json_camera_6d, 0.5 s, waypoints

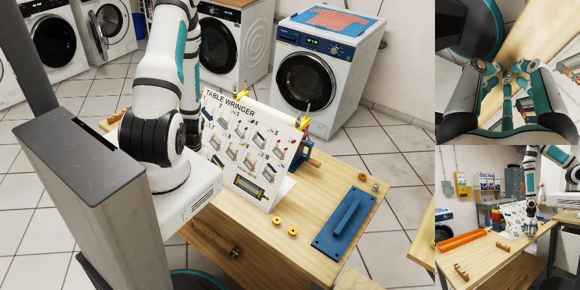R -81 118 1144, 1 74 67, 89 -31 34, 36, tips 0 -26 147, 25 -8 146, 15 21 146, -15 21 146, -25 -8 146. Base. Camera 879, -1 -75 -67
{"arm": {"position": [-0.081, 0.118, 1.144], "rotation": [-0.457, -0.591, 0.664, 0.889, -0.309, 0.337], "gripper": 0.036, "thumb": [0.000, -0.026, 0.147], "index": [0.025, -0.008, 0.146], "middle": [0.015, 0.021, 0.146], "ring": [-0.015, 0.021, 0.146], "little": [-0.025, -0.008, 0.146]}, "base": [0.000, 0.000, 0.000]}

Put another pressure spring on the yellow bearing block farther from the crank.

{"arm": {"position": [-0.082, 0.124, 1.150], "rotation": [-0.457, -0.593, 0.663, 0.889, -0.310, 0.336], "gripper": 0.034, "thumb": [0.000, -0.024, 0.147], "index": [0.024, -0.007, 0.146], "middle": [0.015, 0.021, 0.147], "ring": [-0.015, 0.020, 0.146], "little": [-0.024, -0.007, 0.146]}, "base": [0.000, 0.000, 0.000]}
